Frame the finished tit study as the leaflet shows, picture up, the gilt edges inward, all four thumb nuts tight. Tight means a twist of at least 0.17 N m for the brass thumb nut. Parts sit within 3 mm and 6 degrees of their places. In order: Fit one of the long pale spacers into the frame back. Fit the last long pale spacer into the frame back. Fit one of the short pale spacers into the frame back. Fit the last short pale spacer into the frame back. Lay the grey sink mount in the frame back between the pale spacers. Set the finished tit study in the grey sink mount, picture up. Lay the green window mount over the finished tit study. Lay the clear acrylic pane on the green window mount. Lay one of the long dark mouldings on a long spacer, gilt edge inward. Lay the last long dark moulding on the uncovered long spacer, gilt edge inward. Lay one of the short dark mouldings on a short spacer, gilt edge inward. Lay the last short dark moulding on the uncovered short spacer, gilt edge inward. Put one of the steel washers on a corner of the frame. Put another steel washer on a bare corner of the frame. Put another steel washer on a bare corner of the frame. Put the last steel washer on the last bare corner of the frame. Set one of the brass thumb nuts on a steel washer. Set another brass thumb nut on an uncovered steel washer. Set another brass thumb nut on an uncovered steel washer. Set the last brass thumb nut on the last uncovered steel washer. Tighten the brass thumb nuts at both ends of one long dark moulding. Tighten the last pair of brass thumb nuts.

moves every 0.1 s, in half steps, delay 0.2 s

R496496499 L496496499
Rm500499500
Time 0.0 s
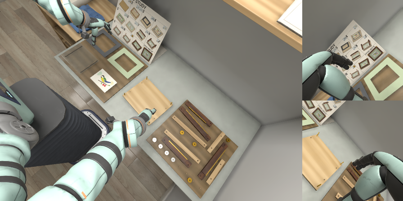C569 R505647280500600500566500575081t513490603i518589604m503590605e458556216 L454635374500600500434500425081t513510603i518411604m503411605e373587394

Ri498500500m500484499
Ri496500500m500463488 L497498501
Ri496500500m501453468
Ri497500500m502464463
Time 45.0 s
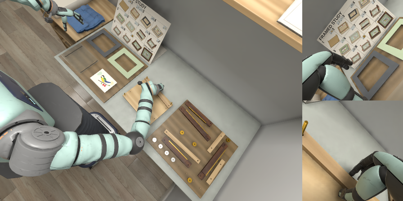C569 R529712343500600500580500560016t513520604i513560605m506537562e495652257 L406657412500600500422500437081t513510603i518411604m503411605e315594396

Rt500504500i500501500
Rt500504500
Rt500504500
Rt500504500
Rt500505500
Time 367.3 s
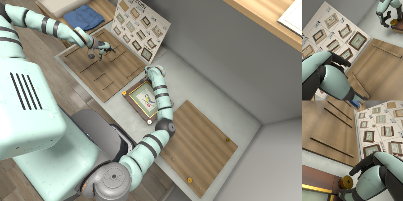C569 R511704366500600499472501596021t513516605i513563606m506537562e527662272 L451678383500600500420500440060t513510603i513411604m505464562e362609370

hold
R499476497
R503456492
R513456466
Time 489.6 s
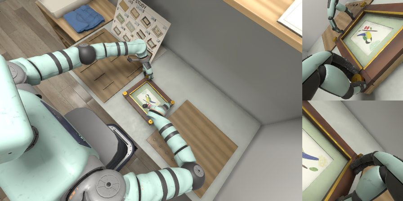C569 R536706309500600500574500567060t511503604i520576605m505573604e549641228 L511705366500600500435500576014t519474604i520446605m505448605e436645353

Le512516479
Le514512478
Lt488471485
hold
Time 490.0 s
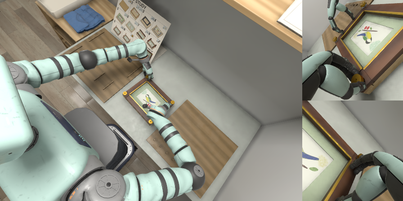C569 R536706309500600500574500567060t511503604i520576605m505573604e549641228 L511705366500600500435500576015t517474604i520446605m505448605e437649349

hold
Lt492479492i499510497m500509496
Lt507496499i500503499m500502499
Lt514509504i500498500m500496501
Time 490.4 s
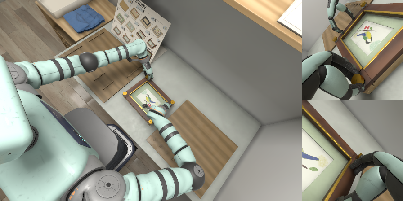C569 R536706309500600500574500567060t511502604i520576605m505573604e549641228 L512705366500600500435500576003t500465599i520447605m505451604e438649348

R498508496 L493494500t509515506i500496501m500494502
R499496497 L493482500t507514504i500495500m500494501
R498480499500500500500t501505501i499494501m499496501 L493472500500496500500t507510503i500499500m500499500
R496468499500494500500t501516500i499489500m500490499 L485474490500478500500t508511502i500496500m500496500
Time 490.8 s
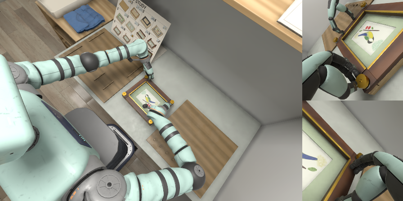C569 R536706309500600500574500568060t512502604i520576605m506574605e549640228 L512704366500600500436500576007t507466601i520445605m505447605e437649349

R492468494500484500500t502528497i499484499m500484497 L474480478500460500500t504508501m500495500
R484478487500462500500t500499500i500501500m500499500 L465488470500446500500t500506501e418572494
R481488482500442500500t499496500i501500500m500499501 L461494465498436499500e418568482
R480492480500434500500t499497501i501496501m500497502 L462496463498432499500e424560477
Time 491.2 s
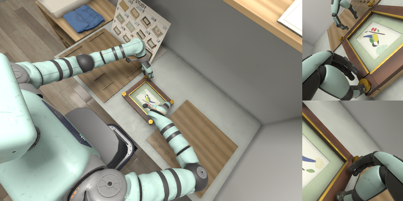C569 R535700308500600500563500578030t514521604i519564605m505563604e551636225 L507699362499600501418499556026t515480604i520441605m505442605e423661350

R478494478500432500500t500503500i500495500m500496501 L464496464498434499500t498500500e435550471
R478496478499432502500t500505500i500495500m500495500 L463498466498434499500e447548465
R478496478501432503500t501512498i499494499m500494499 L463498466498434499500e458544455
R478496478501430503500t502523493i499488497m500489496 L463498466499434502500e470542444
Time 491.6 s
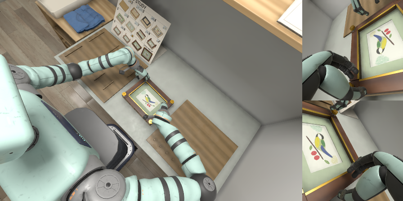C569 R531700304501600499524500597033t513517605i520562606m505562606e554627218 L501699356500600501401500515028t513481604i520440605m505441605e408673343

R477494480499432502500t500503499i500497499m500498499 L463496466499436502500
R479494481499438502500t499492502i501503501m500503501 L466496468500440500500
R481494482499442502500m500506502 L468498472500444500500e493524450
R485496483500444500500i500503501e500458536 L468498472501444503500e494514470
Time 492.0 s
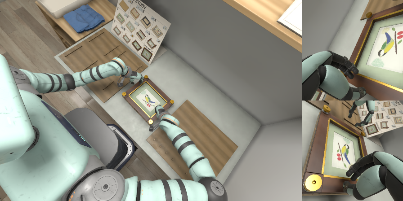C569 R525699299500600499468501595017t513526603i520556604m505556604e555615221 L492698348500600500408500461028t513481604i520440605m505441605e402682330

R484496485501442498500 L466498468501440503500e498510477
R476494482500436500500t500499500 L465498465501438503500e503510473
R474492478499432502500 L464498464499436502500e510510463
R475494479499430502500 L465498465500434500500e518514440
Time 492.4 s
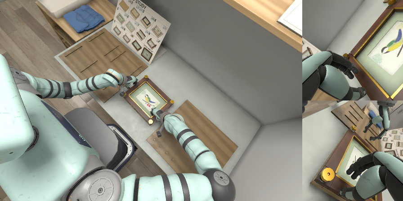C569 R523699296501600500435501576028t512519605i520559606m505560605e555613223 L486698342500600500430500429028t513481604i520440605m505441605e401685323

R477496480499432502500 L464498467501434503500e526516409
R482496483500446500500 L470498473501446503500e526510414
R489496491500472500500 L484498485501474503500
L494500494501494503500
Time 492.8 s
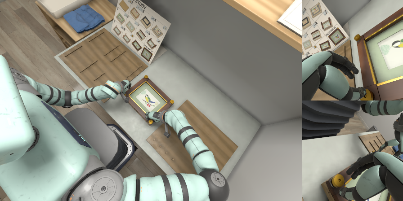C569 R518698292500600500406500534028t512519605i520559606m505560605e555617226 L478698335501600499472500404028t513481604i520440605m505441605e405687307

hold
hold
hold
hold
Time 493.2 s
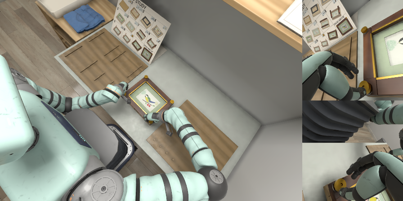C569 R517698291500600500404500527028t512519605i520559606m505560605e555618226 L477698334500600500478500402028t513481604i520440605m505441605e405687306

R496498499 L497498498
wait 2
R498498499
hold
Rm500499500
R498506499500498500500 L495506497500498500500t500497500i500501500m500501500
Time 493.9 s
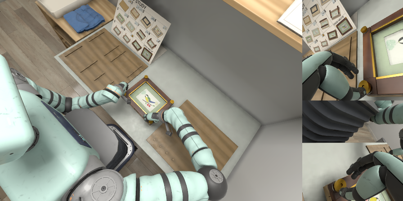C569 R517698291500600500404500528028t512519605i520559606m505560605e555618226 L477698334500600500478500402028t513481604i520440605m505441605e405688306

R500516500498496499500 L492516494500496500500t500499500m501500500
R500518500498496499500 L493518496500496500500t500496500m500502500
R497514501 L495516497500496500500t500501500m500500501
R497512501501498498500 L495514497
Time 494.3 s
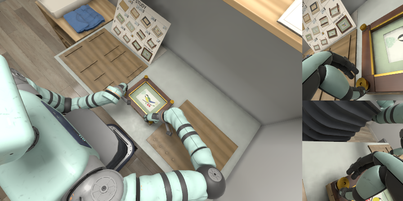C569 R518702291500600499403500525027t512519605i520559606m505559605e555620228 L476702333500600500481500402024t513479604i520441605m505442605e404688305

R498510499 L496510499m500499500
R498504499 L497504501
hold
hold
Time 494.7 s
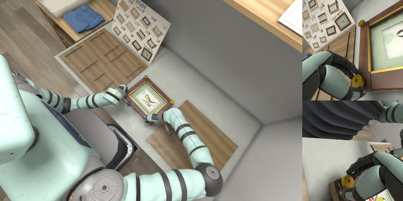C569 R518704291501600500403501525027t512519605i520559606m505559605e554622228 L476704333500600500481500402027t512480604i520441605m505441605e402688305

Rt500506500i500494500m500496500 Lt500496500i500504500m500505500
R497498501
Ri500494500m500495500 Lt500496500m500505500
Rt500500499i500499500m500495501 Lt500496500i500504500m501500500
Rt500503499i500497499m500499500 Lt500501500
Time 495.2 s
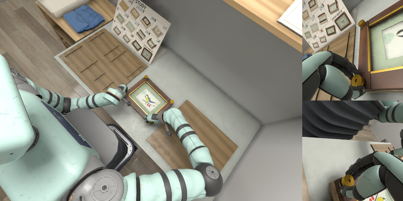C569 R517704291501600500403501525020t512522604i520555606m505554606e554622228 L476704333500600500481500402020t513477605i520445605m506444606e402688305

Rt501510497i499495498m500498498 L498500499t500496499i499501500m500503499
Rt502516496i499492498m500495497 Lt501491498i499503499m499507498
Rt502518495i499491498m500493497 Lm499506498
Ri499491497 L496498499t501490498i499504499m500506498
hold
Rt502514496i498492497m499495498 Lt501491497m500506498
Rt502511497i498493498m499496498 Lt501489497
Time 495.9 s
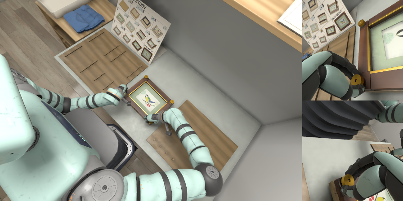C569 R518704291501600500403501525017t512525604i521554605m506554605e554622228 L476704333500600500481500402018t513476604i520446605m506445605e402688305

Lt501488496i500505498m499507497
R497496501500518500500t503511497 L497498501500518500500
R497496501500556500500 L497498501501556498500t501487496i499506498m499508497e454492587
R497496498500576500500 L497496501501576498500t500489497i499504499m500506498
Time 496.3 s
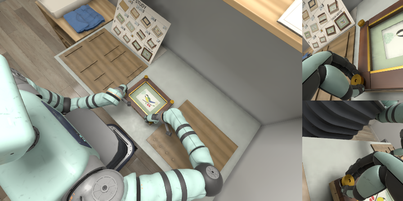C569 R518704291501600500406501535017t512524604i520554605m505554604e555622227 L476704333500600500470500405017t513475604i520446605m505446605e401688307

R497496501500566500500t502513497i499492498e504466483 L496496499498568499500t500487496i499505499m500507498
R497498501500554500500t502515496m500494498 L497496501497556501500
R498496499501550498500t502517495i499491498e502464508 L497496501497552501500t499487496i499506498m500508497
R494496498502550501500i499491497e501506477 L497498501498554499500e470458581
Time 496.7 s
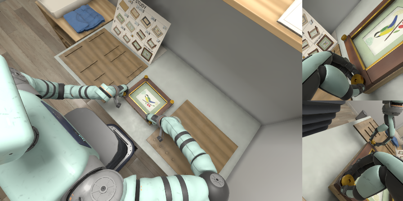C569 R518704291500600499430501572017t512524605i520554605m505554604e555615223 L476704333500600500433500426017t514475604i520446605m505446605e390683329

R494496498501554503500t503516495 L497498501500558500500t498487496
R496496499500560500500e487582425 L497496501500562500500
R498498499501568498500 L498496499498570499500
R498498499501582498500 L498496499498584499500
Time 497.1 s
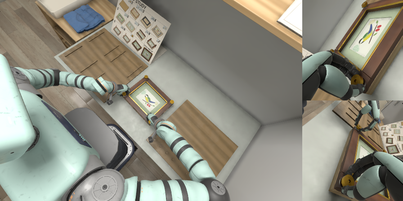C569 R517704291499600499464501593017t511524604i521553605m505554605e554623214 L476704333499600501408500461016t513475604i520446604m505446605e384674345

R499496502501592498500 L497496501498594499500
R500496500502596497500 L497496501497596501500
R500496500502598497500 L499496502497596501500e530432553
R500496500499598497500t505517495 L499496502498596499500
